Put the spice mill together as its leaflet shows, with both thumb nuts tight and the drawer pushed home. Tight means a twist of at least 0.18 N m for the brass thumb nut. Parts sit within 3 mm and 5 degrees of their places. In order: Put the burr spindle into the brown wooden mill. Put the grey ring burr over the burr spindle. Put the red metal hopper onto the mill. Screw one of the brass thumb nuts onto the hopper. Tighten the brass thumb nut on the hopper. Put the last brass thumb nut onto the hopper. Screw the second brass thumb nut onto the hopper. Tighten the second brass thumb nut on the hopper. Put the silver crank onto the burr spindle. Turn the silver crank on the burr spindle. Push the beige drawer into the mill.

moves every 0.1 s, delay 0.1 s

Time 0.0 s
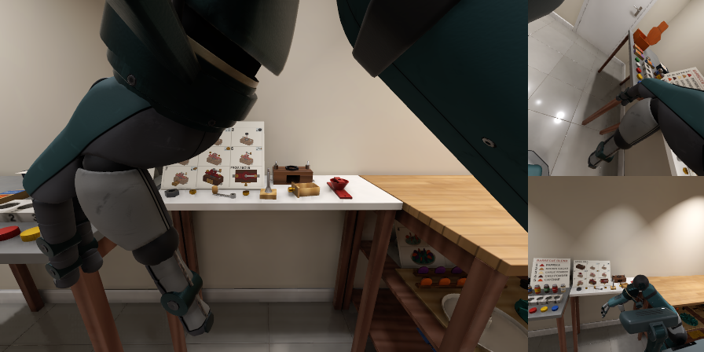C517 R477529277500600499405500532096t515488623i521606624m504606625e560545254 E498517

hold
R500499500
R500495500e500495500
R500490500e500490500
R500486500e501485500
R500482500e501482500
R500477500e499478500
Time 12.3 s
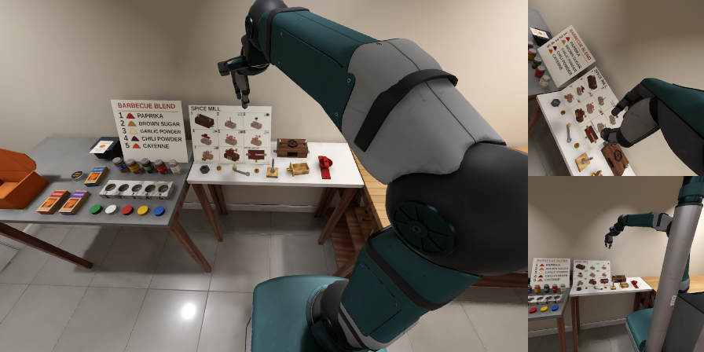C549 R487571385494599513461486591016t515525624i515568625m506544574e540533272 E500549

R522548524503505501500
R521549523504505500500
R521549522504505501500
R520549522503505501500
R520549523503505501500
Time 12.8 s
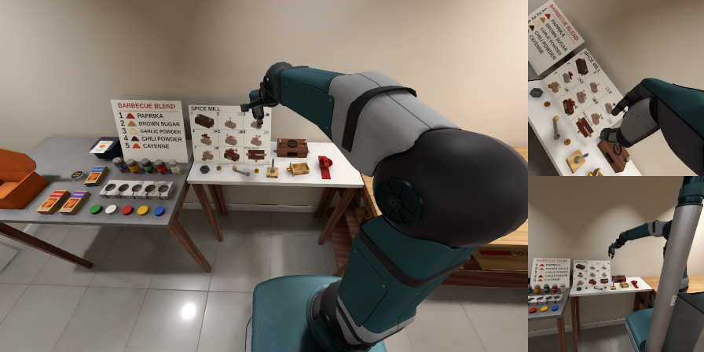C549 R496593395493598518469481593017t515525624i515568625m506544574e540533277 E500549

R520549523503504500500
R520549522504504500500
R519549522504504501500
R518548521503504501500
R515547520503504500500
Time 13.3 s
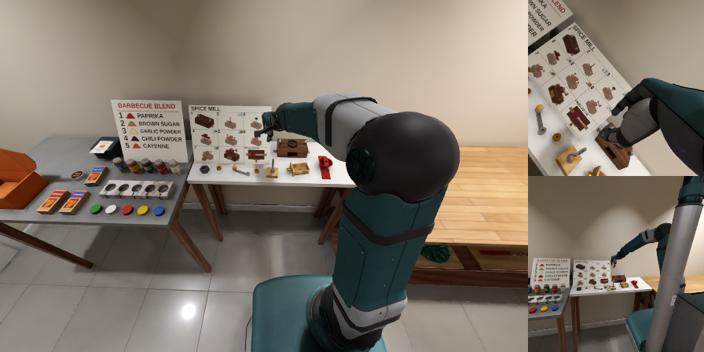C549 R506621408494597524478475594017t515525624i515568625m506544574e537538292 E500549

R512542518503503500500
R509538516
R506533513502502500500
R505529511
R504523509502501500500
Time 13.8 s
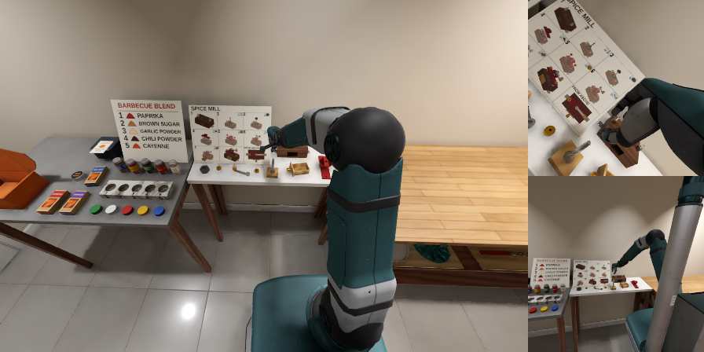C549 R510640416495596527481472594017t515525624i515568625m506544574e536545306 E500549

R503517507
R501509504
R500503501
hold
hold
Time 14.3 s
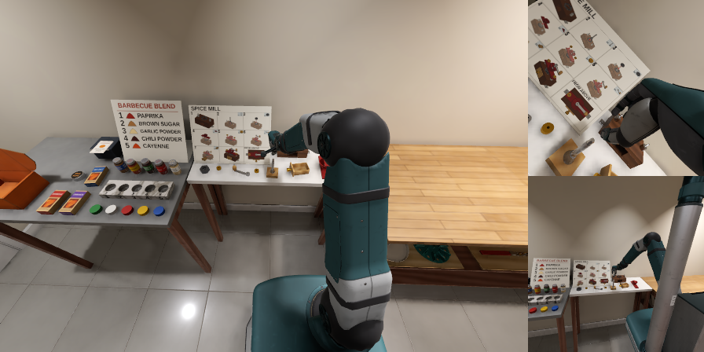C549 R510644418495596528481471594017t515525624i515568625m506544574e535547309 E500549

R502509502499501500500
R504518504498501500500
R505525506497501500500
R504526507496501499500
R504526507496501499500
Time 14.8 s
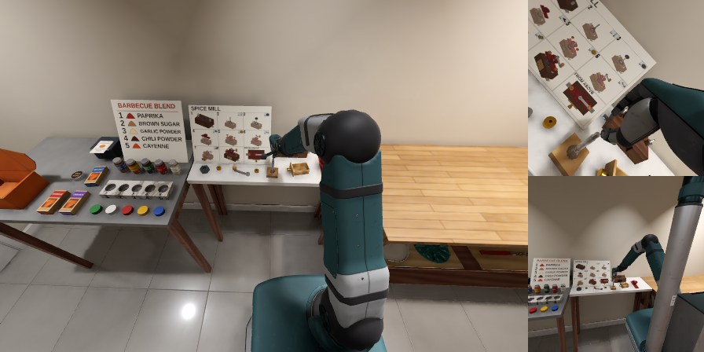C549 R512653420495597525483475595017t515525624i515568625m506544574e535551315 E500549

R503525506495501499500
R502521505495500499500
R500518504496500499500
R500515503497500500500
R500511502497500500500
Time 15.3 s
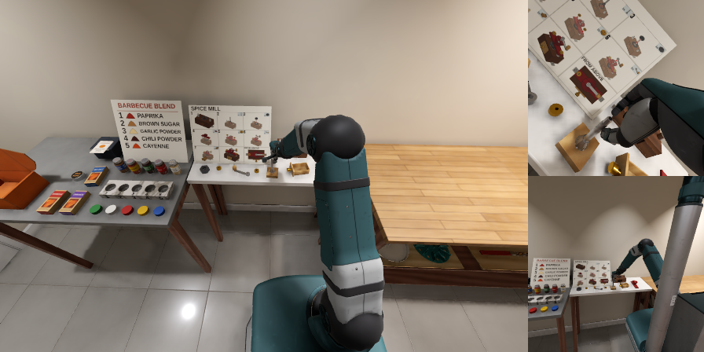C549 R513663422497598518483482597017t515525624i515568625m506544574e534557321 E500549

R500506501
hold
hold
hold
R502500497
R502500494
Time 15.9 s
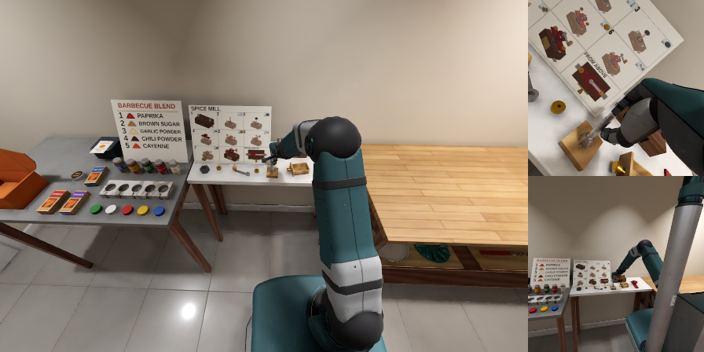C549 R512666422497599515483484597017t515525624i515568625m506544574e534558323 E500549

R501500492
R500500491
R498499492
R497500492500499500500
hold
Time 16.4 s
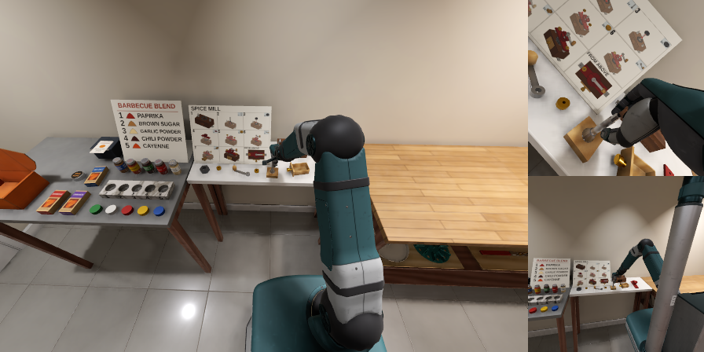C549 R512665418497599516483484597017t515525624i515568625m506544574e534556321 E500549

R499500498
hold
hold
Rt500505500i500497500
R499500500
Rt500505500i500497500
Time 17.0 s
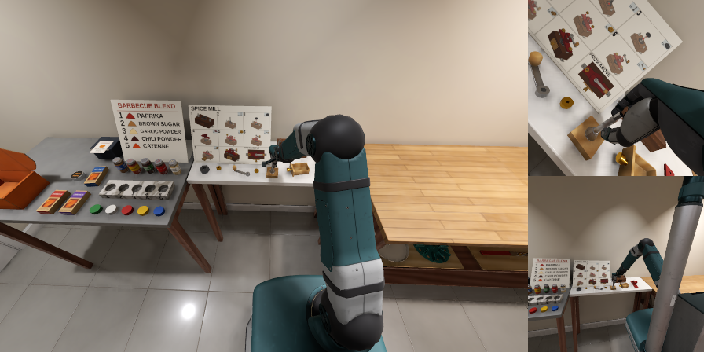C549 R512665417497599516482484597012t515528624i515566625m506544574e534556320 E500549

Rt500504500i500497500
Rt500504500i500497500
Rt500504500i500497500
Rt500504500i500496500
Rt500504500
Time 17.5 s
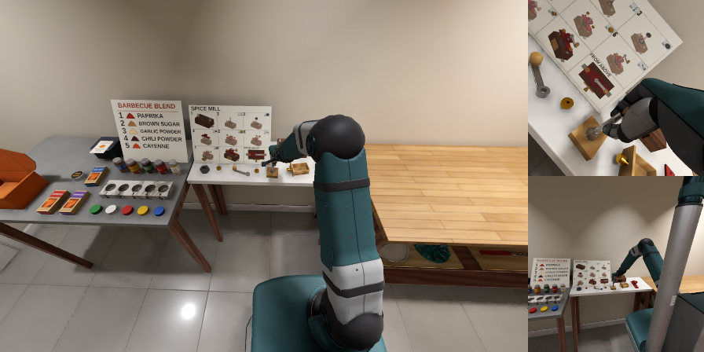C549 R512666417497599516482484597004t515534624i516562625m506544574e534556320 E500549

Rt500504500i500496500
Rt500502500i500496500
Ri500499500
Rt501506498i501495498m500500499
Rt501512496i502491496m500500497
Rt501513495i502489496
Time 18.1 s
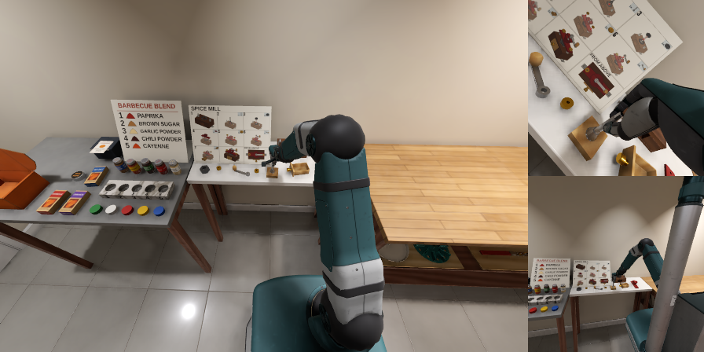C549 R512665417497599516482484597001t515536625i516560625m506544574e534556320 E500549

Ri502489496m500500497
Rm500500497
R500498500m500500497
R500495500m500500497
R500491500
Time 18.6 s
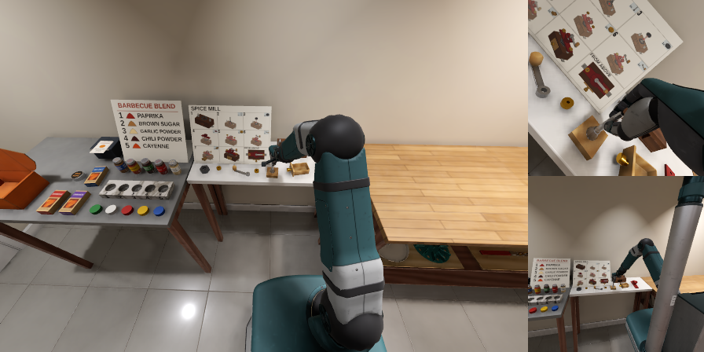C549 R512665417497599516482484597000t515537624i517559625m506544569e534556320 E500549

R500490500m500500497
R501487500
R502481502501500500500m500500497
R503472504503501501500
R505463506505501501500
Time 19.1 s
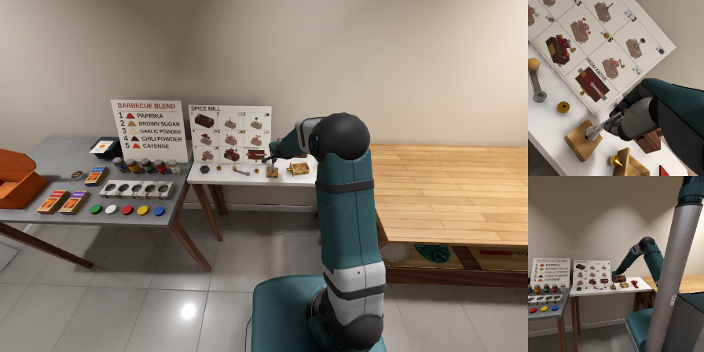C549 R512659418497599516482484597000t515537624i517559625m506544565e535553317 E500549

R508457509506502501500t502512496m500501498
R513457517506503501500
R519463527506504501500
R524476536504505500500
R528489542502505500500
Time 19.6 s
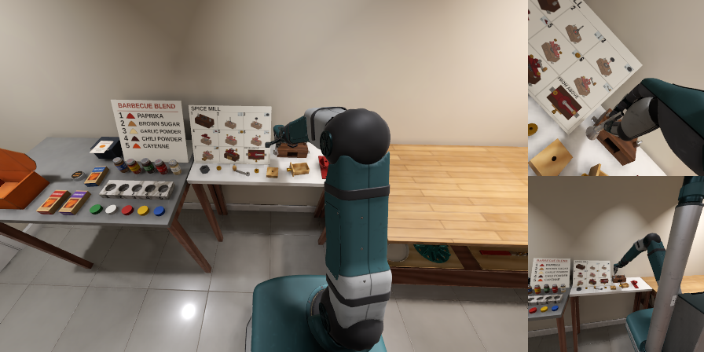C549 R518638427496596527487473595000t516537624i517559625m506545562e538549313 E500549

R531497544501506500500
R531499544500506500500
R530501542500505500500
R527504539500504500500
R523511534498503499500
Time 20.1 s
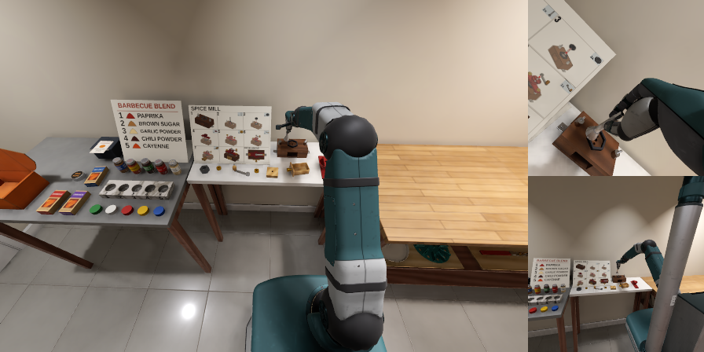C549 R533637449499596526496474596000t516537624i517559625m506545562e542563327 E500549

R519517527496503500500
R514522519495502500500
R510522513495501500500
R506519508495501500500
R503515505496500500500
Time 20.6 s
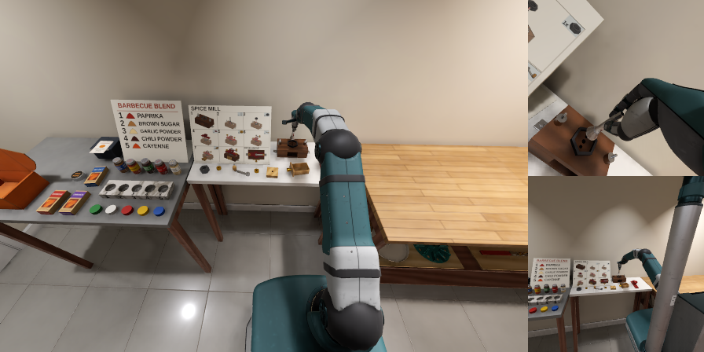C549 R540647460500598518500482598000t516537624i517559625m506545562e545578337 E500549

R501508502
R500502500500500500500
hold
hold
R501503499
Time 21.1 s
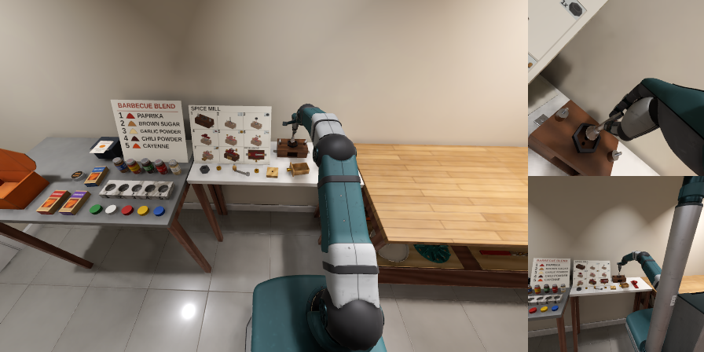C549 R541650461500599516500484599000t516537624i517559625m506545562e545580339 E500549

R502506498
R502506498
R501504500
R500503500
R500503500
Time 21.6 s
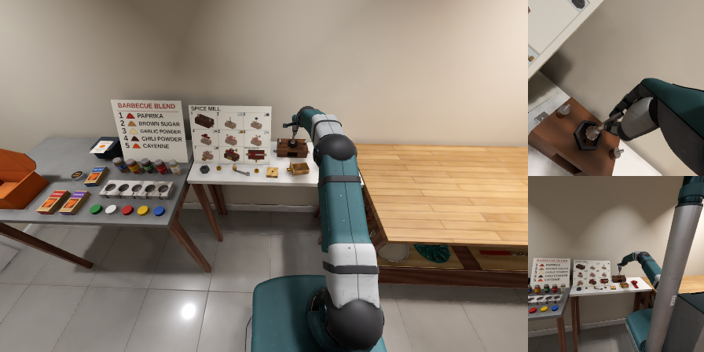C549 R541652460500599516500484599000t516537624i517559625m506545562e545580339 E500549

R500504499
R500504500
hold
R500500500
hold
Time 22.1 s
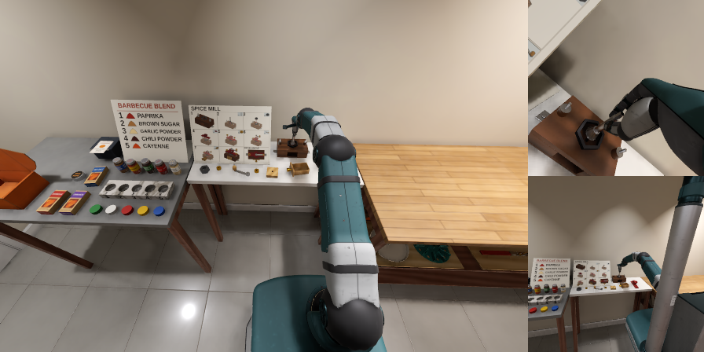C549 R541654460500599516500484599000t516537624i517559625m506545562e545581339 E500549

hold
R500502500
R500504500
R500504500t503512496
R500503500
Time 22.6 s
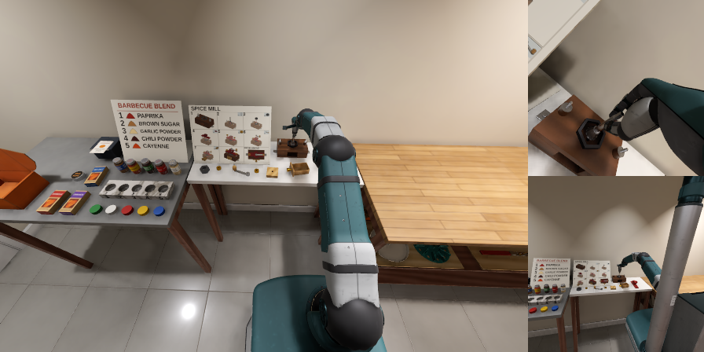C549 R541655460500599516500484599000t516537624i517559625m506545562e545581339 E500549

R500502500
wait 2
Rt501509497i501492497
Rt500503499i500497499
Rt500499500i500501500
Rt500497500i500503500
Rt500495500i500505500
Rt499491500i499507500m500499505
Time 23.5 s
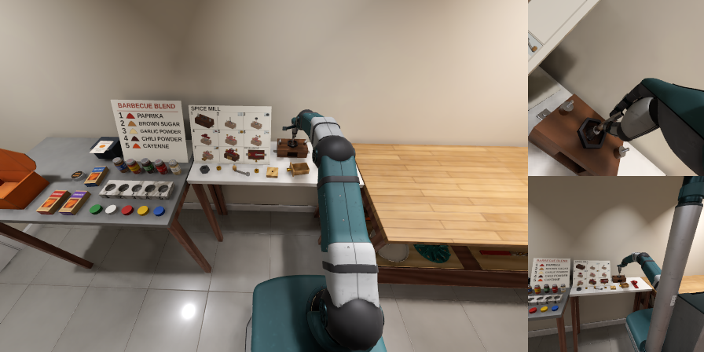C549 R541656460500599516500484599003t516535624i516561625m506545562e545582339 E500549

Rt499493500i499504500m500499506
Rm500500506
Rm500501504
Rm500501504
Rm500500502
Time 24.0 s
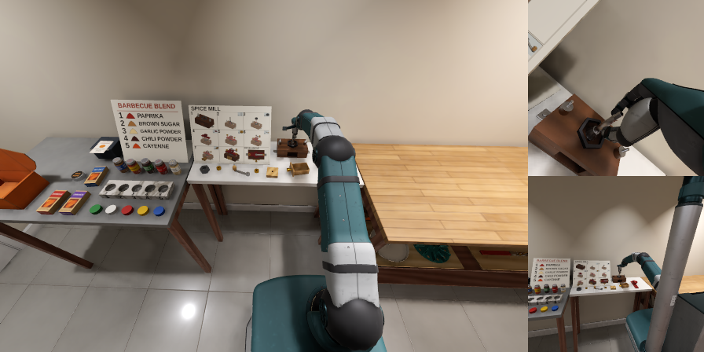C549 R541656460500599516500484599014t515527624i516567625m506545570e545582339 E500549

Ri500500501m500500502
Rm500500502
R500498500t500492500i500507500
R501489500t500483501i500517500m500500501
R499477498500501501500m500499501
R493469492501502503500t500490500m500499501
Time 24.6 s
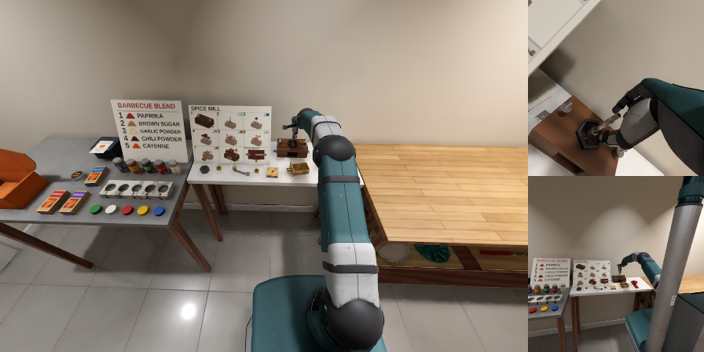C549 R541651460500599516501484599034t515514625i515581626m507544573e545580338 E500549

R484469484501502505500
R474478474502501505500
R465489466502499505500
R458497464502497504500
R455499468503496504500
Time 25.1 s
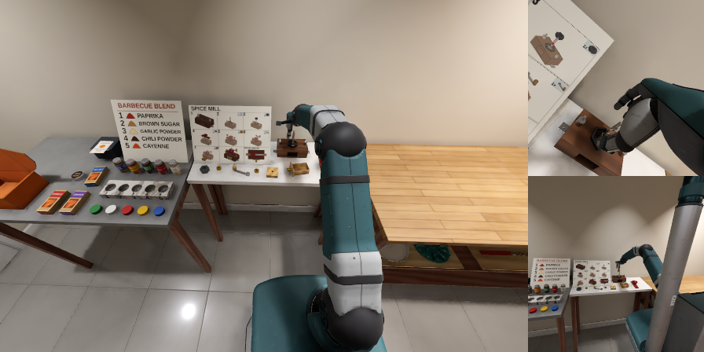C549 R529642449492598519503481598039t515510624i516584626m507544574e542566330 E500549

R451501474503496505500
R448501480503496505500
R446501486502496506500
R445500491502495506500
R444500494503495506500
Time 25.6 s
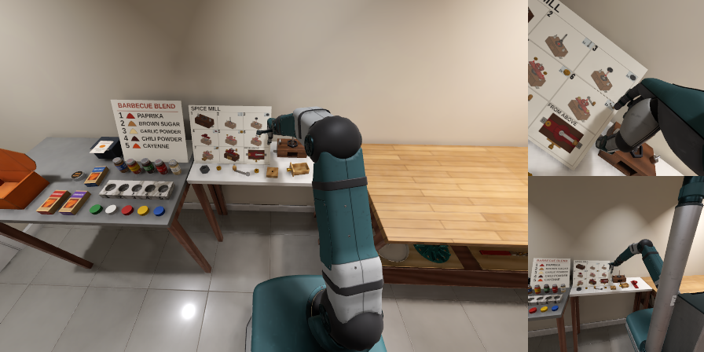C549 R501642438481595524497475597039t515510624i516584626m507544574e532558322 E500549

R444500495503495506500
R444501495503496507500
R444501495502496507500
R444502494502496507500
R445504493501495506500
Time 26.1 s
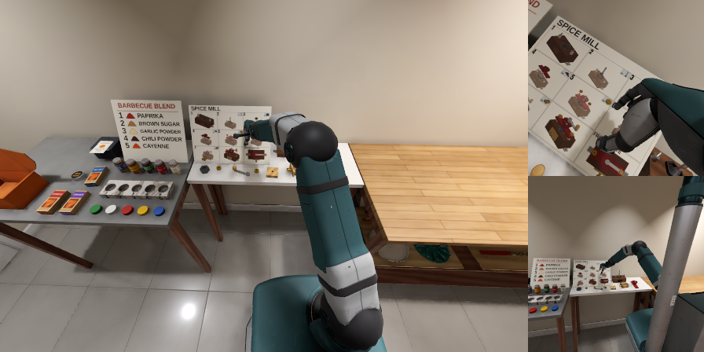C549 R472642435469591526492471595039t515510624i516584626m507544574e522562322 E500549

R446509492499496506500
R447515491497496505500
R450522490495496504500
R453526489494496503500
R456528488493497502500
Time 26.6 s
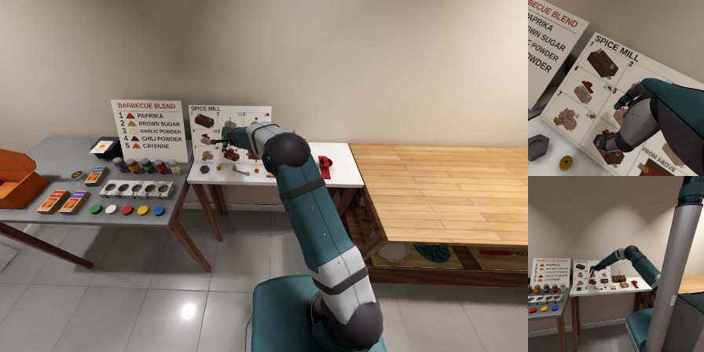C549 R446651430461590518488476596039t515510624i516584626m507544574e511571325 E500549

R459528488493497501500
R464526489493498501500
R468523490494498501500
R473519492495498500500
R476517493496499500500
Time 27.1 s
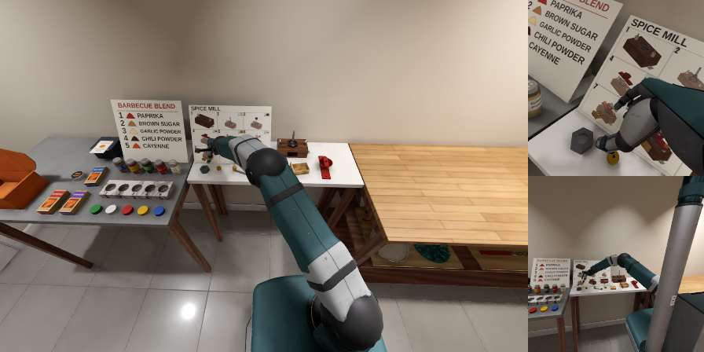C549 R428664425460591506484487598039t515510624i516584626m507544574e502584327 E500549

R481513495497499500500
R485510495498499500500
R491505497
hold
hold
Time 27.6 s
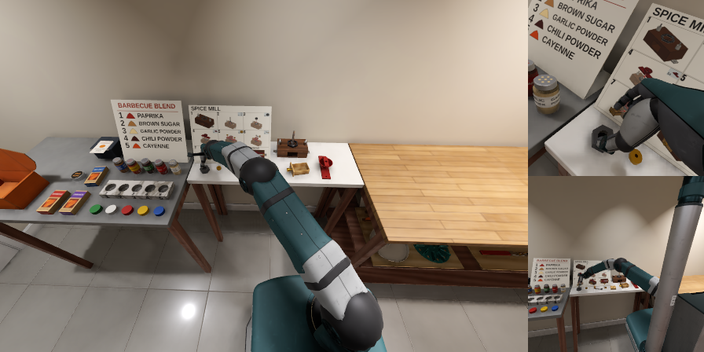C549 R422668423460591502483490598039t515510624i516584626m507544574e498590328 E500549

hold
R500511500498501499500
R500522501496501498500
R500528501495500497500
R500525501495500497500
R501520500496500497500
